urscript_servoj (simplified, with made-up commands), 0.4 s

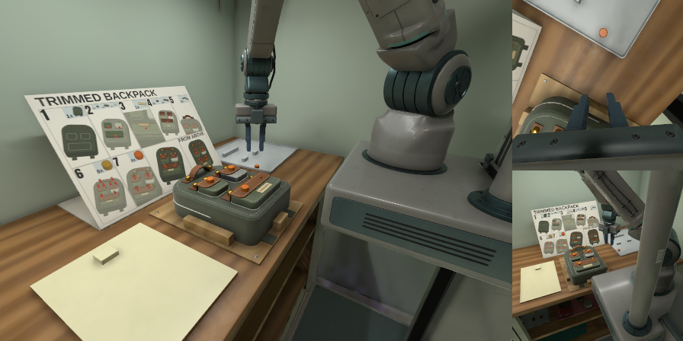R joints -56 42 -63 131 59 44 3, 428 27 114, 0 0 -100, -79 -61 0, 26. Torso joints 556. Base. Camera 94 587 324, 46 -79 -40, -86 -51 3
servoj([-0.9717, 0.7339, -1.0915, 2.2907, 1.0272, 0.7626, 0.0500])
rq_move(195)
set_torso([0.556])
set_base([0.000, 0.000, 0.0000])

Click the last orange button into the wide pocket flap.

servoj([-0.7020, 0.9052, -1.0187, 2.1782, 1.1839, 0.8056, 0.1749])
set_torso([0.557])
